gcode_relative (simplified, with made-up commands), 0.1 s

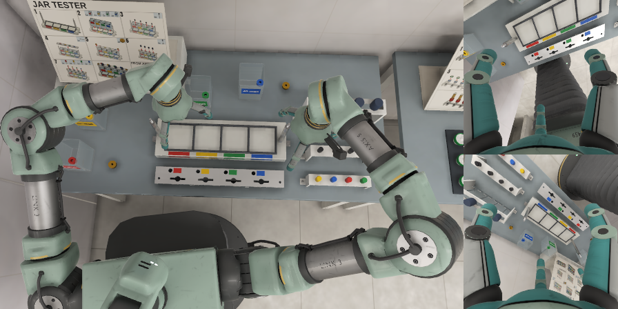R 347 -379 470, 0 0 -100, 0 100 0, 142, tips 0 -82 147, 71 41 147, -71 41 147. L 450 -67 424, 0 0 -100, 0 -100 0, 142, tips 0 82 147, 71 -41 147, -71 -41 147. Base. Camera 124 -172 1283, 24 -3 -97, -11 -99 0

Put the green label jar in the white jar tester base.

T1 G91 G1 X-0.6 Y0.0 Z0.2
T2 G91 G1 X-0.6 Y0.0 Z0.3
M100 (base) 11.7 -23.1 -1.6
